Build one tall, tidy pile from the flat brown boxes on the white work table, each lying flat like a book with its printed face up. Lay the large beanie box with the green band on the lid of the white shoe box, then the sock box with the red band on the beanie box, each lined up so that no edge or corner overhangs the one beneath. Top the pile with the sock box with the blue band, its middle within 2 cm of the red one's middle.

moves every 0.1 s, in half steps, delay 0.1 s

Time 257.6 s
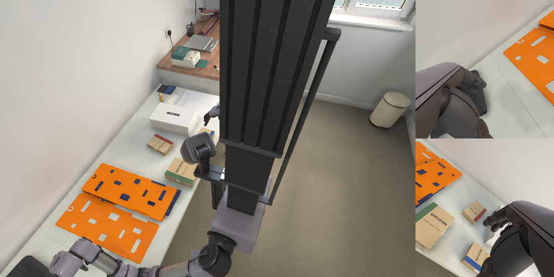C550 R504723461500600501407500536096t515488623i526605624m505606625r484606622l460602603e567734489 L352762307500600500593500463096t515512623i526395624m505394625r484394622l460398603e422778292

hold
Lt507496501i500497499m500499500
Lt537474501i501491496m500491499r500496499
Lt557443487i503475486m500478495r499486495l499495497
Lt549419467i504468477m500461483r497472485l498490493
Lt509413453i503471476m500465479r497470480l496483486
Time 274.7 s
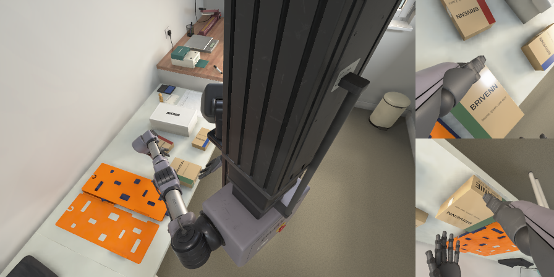C550 R478771440403487522480593470028t556604574i530641600m505653602r480645598l456620589e569770366 L441775446587546481533419451028t555396574i530359600m505347602r480355597l455377584e450714376

R488540505 L513540494e504504499
R490532506 L513532497e500484506
R488518508 L511518498e506512500
R487508506 L510508497e520552486
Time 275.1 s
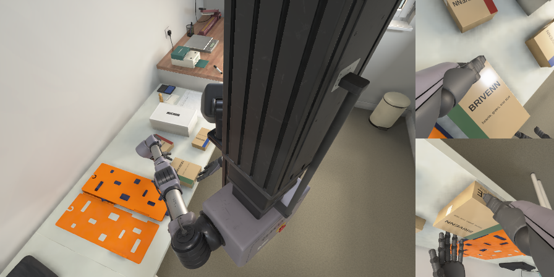C550 R475779441403486522480593470028t556604574i530641600m505653602r480645598l456620589e568770366 L443783445587546481533419451028t555396574i530359600m505347602r480355597l455377584e450713376

R491502502 L512504495e521552485
R494500502 L509500495m500501502e510530494
Lm500501502e503512497
Ri500502496 Lm500501502
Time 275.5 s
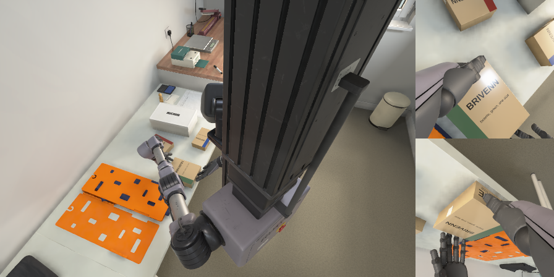C550 R474780442403487522481593470029t556604574i530642599m505653602r480645598l456620589e566770366 L445783445586547482534420451029t555396574i530359600m505345600r480354596l455377584e454722373

Ri500502496 Lm500502503r500502502
Ri500502496
R497498500t501500500i500502496 Lm500502502r500503503
R497490500i500502496 L503492500m500503503
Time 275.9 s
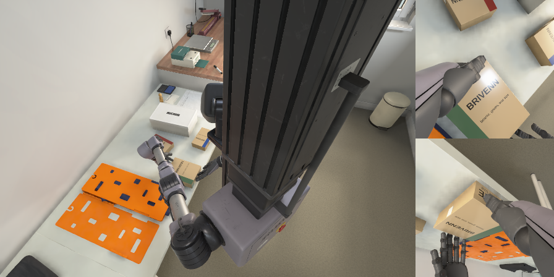C550 R474780442403488522481593470029t555604574i530642598m505653602r480645598l456620589e565770367 L445784445586547482534420451029t555396574i530359600m505345600r480354596l455377584e454723373

R497478500i500502495 L502480499r500503503
R493452504t501500500 L496452498r500503503
R485426505500496503500t499500500i500500497 L489428496499496498500r500503503
R465412509500490503500t499500500i500498499 L469414495499490498500m500502502r500502503
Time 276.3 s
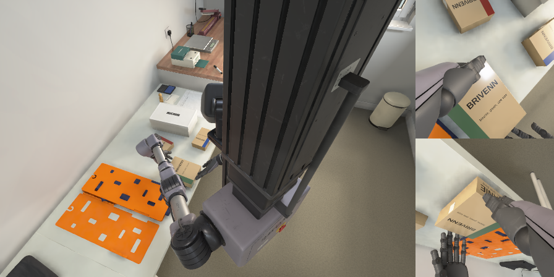C550 R473773442403488521481593470031t557604574i530644594m505655601r480645598l456620589e563770367 L444776444586547482534420451028t555396574i530359600m505347602r480356598l455377584e455725372

R448412513501484502500t497501500i500499502 L447414490500484497500m500499500r500499499
R429414516501478502500t499500500i500499503 L427414486502480499500m500499499r500498498
R422424517500476500500 L422422486500476500500m500499499
R415434518500474500500t501500500i500498504 L419434485499474498500r500499499
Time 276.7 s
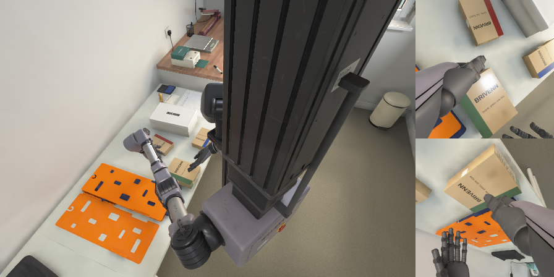C550 R461754444401487508485593467029t555604574i530643595m505653602r480645598l456620588e550768378 L432758442588547494540420455028t555396574i530359600m505347603r480356598l455377584e451726370

R409446520500472500500i500499502 L412446483499472498500
R401466519500470500500i500500501 L406466483500470500500
R396484520500468500500i500501499 L402484481500468500500
R393496520500468500500t501500500 L404496480499470498500
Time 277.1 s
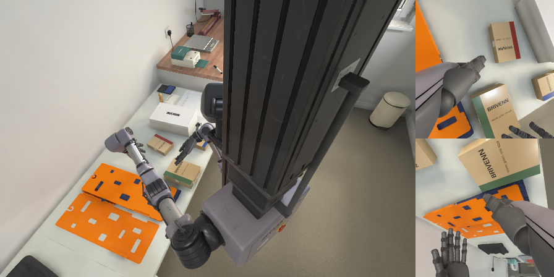C550 R440744447402487486492593465029t556604574i530643597m505653602r480645598l456620588e531758394 L413748440587547513549420466028t555396574i530359600m505347602r480356598l455377584e440722366

R393500520500470500500 L405498481502470499500
R408500516500474500500t499500500 L420500487501472502500
R427502513500480500500t497501500 L437502488500478500500
R454502511499488498500t496501500 L459502493500486500500
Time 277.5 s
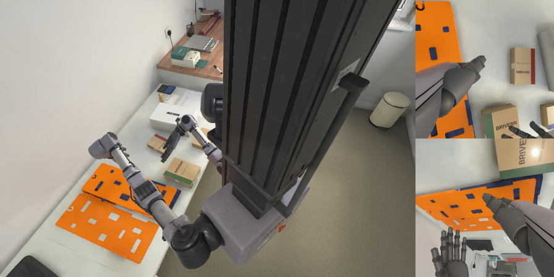C550 R419743449408486465500593464030t557603574i530643597m505653602r480645598l456620588e517740410 L394748436583546532554419476028t555396574i530359600m505347602r480356598l455377584e430718361

R478502505t499500500 L479500497500492500500
R496506501502500499500 L496502498
R500504500
R498500501500500500500 L500500500
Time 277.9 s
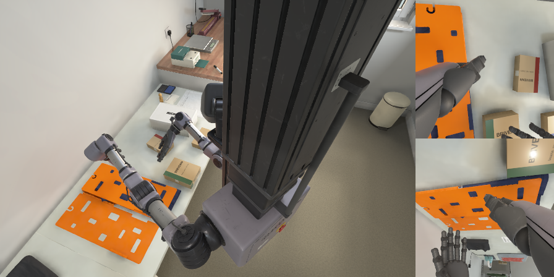C550 R414744450409487461502593464030t555604574i530643597m505653602r480645598l456620588e512732415 L390748436581546536555419479028t555396574i530359600m505347602r480356598l455377584e427715360

hold
hold
R506502498500502500500 L506500500500502500500
R515502495500504500500 L515500503503506500500
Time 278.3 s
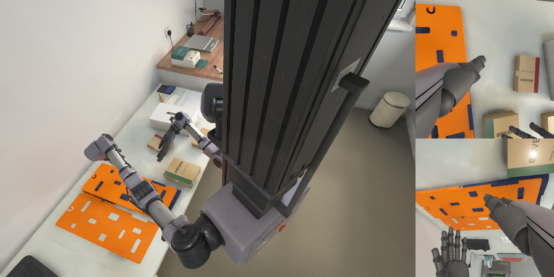C550 R414744450409487461502593464030t555604574i530643597m505653602r480645598l456620588e512731415 L390748436581546536555419479028t555396574i530359600m505347602r480356598l455377584e427716360

R536502490500510503500 L536502506506514500500
R558500487500514506500 L557502509507524499500
R580504479501520507500 L580506513511532498500
R593502476502524509500 L592510518514536498500
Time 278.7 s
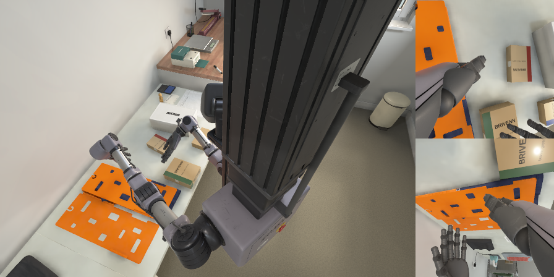C550 R423744449406484469496593464030t555604574i530643597m505653602r480645598l456620588e517742409 L399748437585545527552420468028t555396574i530359600m505347602r480356598l455377584e430719361

R600502472501526510500 L600532515514538498500
R600500475501526510500l500502498 L598550516514540498500
R598502473501524510500 L597568517514540498500
R598506473502524509500l500500499 L590576515511536498500
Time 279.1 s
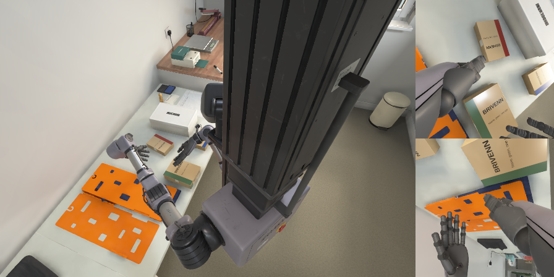C550 R445744444403478488483593467030t555604574i530643597m505653602r480645598l456621587e533759393 L421756440591542505538425446028t555396574i530359600m505347602r480356598l455377584e440727363

R597520475502524511500l500501499 L570568511509526498500
R598538473502526511500 L552552508507520499500
R594558475501524510500 L528530505
R590572476501524510500l500501499 L510512502501504502500i500500499
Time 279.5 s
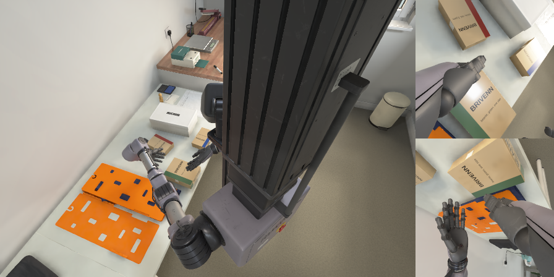C550 R466749439404472507471592473030t555604574i530643597m505653602r480645598l456623585e554769377 L435769442591541490525428435028t555396574i530359600m505347602r480356598l455377584e448730366

R578572480501520507500
R559560483501516504500
R533536493 Li500499499
R513518497500504503500 Li501496495
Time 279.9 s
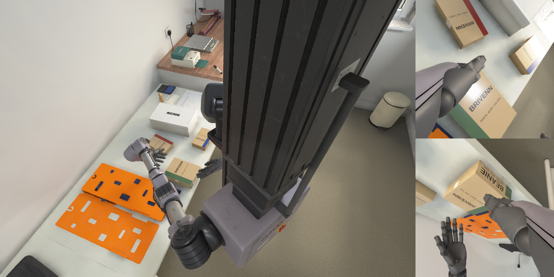C550 R482763436408467520463590478030t555604574i530643597m505653602r480645598l455623584e578769363 L436770442590542490525429435027t555396574i530361603m505347602r480356598l455377584e448730366

R503506500
hold
hold
hold
hold
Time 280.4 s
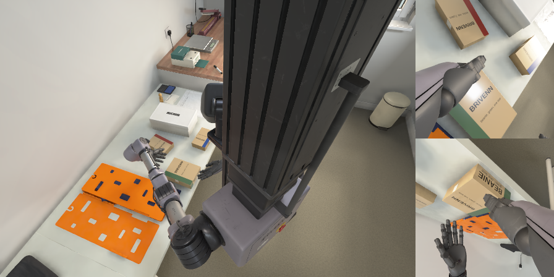C550 R483765436408466521462590478030t555604574i530643597m505653602r480645598l455623584e581769362 L435770442590542490526429435028t555396574i530360601m505347602r480356598l455377584e448730366

R498504501 L501504502
R497508503 L501508502
R495520504 L504520499
R493534504 L507532499502498499500
R490544503 L513544497
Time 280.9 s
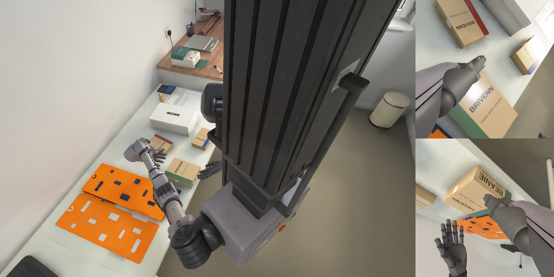C550 R482767437408466520462590478030t555604574i530643597m505653602r480645598l455623584e581769362 L436772442590542490526429435028t555396574i530360601m505347602r480356598l455377584e449730366

R488550505 L513550494500500500500
R490546506 L512546495
R488536505 L512536495
R487520506 L513522494
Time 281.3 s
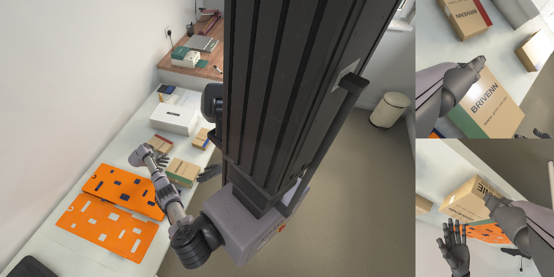C550 R480777438408466520462590478030t555604574i530643597m505653602r480645598l455623584e579769363 L438782441591541490525429435028t555396574i530360601m505347602r480356598l455377584e450732365

R487510506 L513510494
R491504505 L510504497
R494502502 L506500498
hold
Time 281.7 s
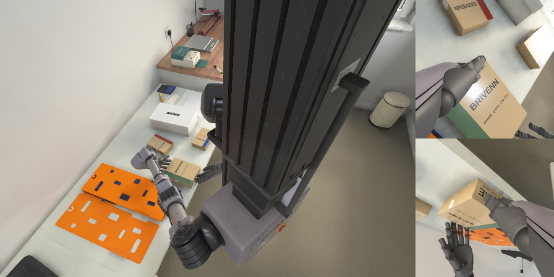C550 R477780439408466520462590478030t555604574i530643597m505653602r480645598l455623584e576770364 L441785440591541491526429435028t555396574i530360601m505346602r480355597l455377584e452736364

hold
R498498501500500500500 Lm500501500l500501502
hold
Lm500501501r500501502
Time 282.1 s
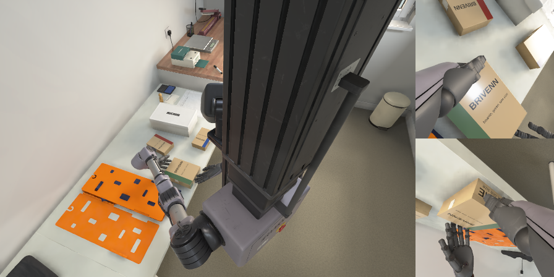C550 R477780439408467520463590478030t555604574i530644596m505654602r480645598l455623584e575770364 L441785440590542491526429435028t555396574i530360601m505346601r480355597l455377584e453736363

Ri500499501 Ll500501500
R498490501 L503492500l500500499
R497478500 L502478499m500501502r500503503l500501500
R491450502500498500500 L496450498499498498500r500504504l500501502
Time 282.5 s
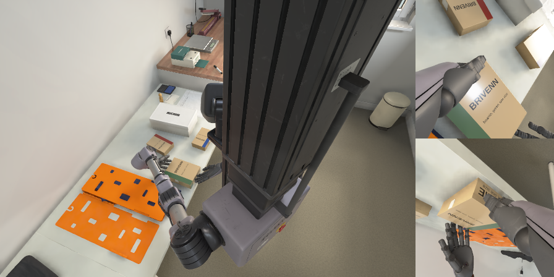C550 R477779439408467520463590477030t555604574i530644596m505654601r480645598l455623584e575770364 L441784440590542491526429435028t555396574i530360601m505346601r480354597l456377584e453736363

R481424506500496500500 L485424497499496498500m500502502r500503503l500501502
R459410514499490498500i500499502m500498502 L466412495502490499500r500501501l500500501
R439412521499482496500 L448416489502482499500m500500499
R426416524499478496500i500499500 L433420486499478498500r500499498
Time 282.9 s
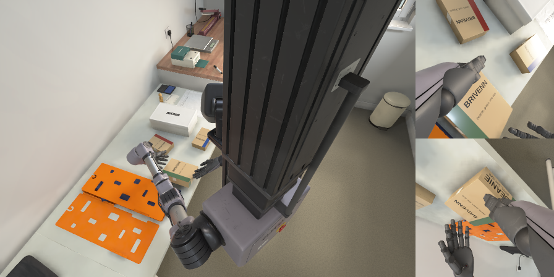C550 R473765440406469517466591475030t555604574i530643597m505653602r480645598l455623584e568770367 L438770439591542495529429436027t555396574i530360601m505348603r480357599l456378586e452738362

R420424524498476494500i500501498m500501499 L429426487499476498500m500499499l500499498
R413434525498474491500i500501499 L425434486500474500500r500499499
R406446525498472491500 L420446484502474499500
R399466526498472491500 L416466485502472499500l500499499
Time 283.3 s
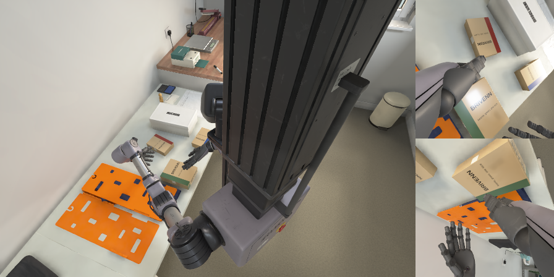C550 R455749444403474500475592469030t555604574i530644596m505653602r480645598l455623584e547766384 L423754437590542511540429443028t555396574i530360601m505347602r480356597l456378586e444736358

R394484527499470490500i500500499 L415484484500470500500
R392494524501470489500i500501498 L415496484499470498500
R393498523501472489500 L419500485499470498500l500499498
R401500519501474492500i500501498 L425500486500472500500
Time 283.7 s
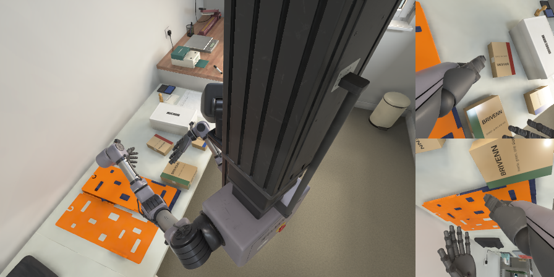C550 R432744449404481478490593464029t555604574i530642598m505653602r480645598l455623584e526752402 L404749434586541531551429452028t555396574i530360601m505347602r480355598l456377585e434734353

R416500516501478492500 L436500489501476502500
R448502510500486494500 L461500494500484500500l500499499
R475502505500494497500 L482502497500492500500
R493504501 Ll500498498
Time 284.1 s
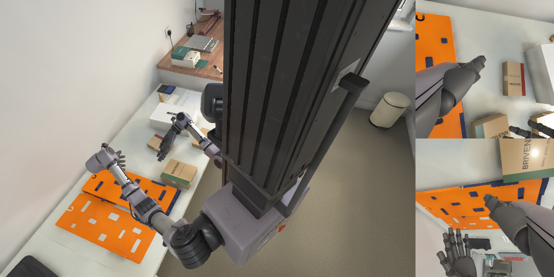C550 R414743451409485461500593464029t555604574i530641600m505653602r480645598l455623584e513732415 L390749432579541545559429462028t555396574i530360601m505347602r480355598l456379587e429732349

Ll500498498
hold
Li500497496
hold
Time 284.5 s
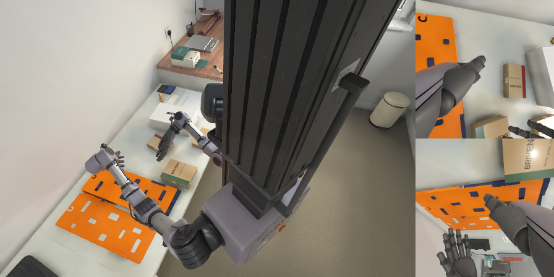C550 R413744451409486461501593464029t555604574i530641600m505653602r480645598l455623584e512730416 L390749432579541546559429462028t555396574i530360601m505347602r480355598l456377585e429732349

hold
R504500499 L504500502500502500500
R513500497500504500500 L514500504497506500500
R533502493501508502500 L533498511494514500500
R552502484501514504500 L553498518493520501500
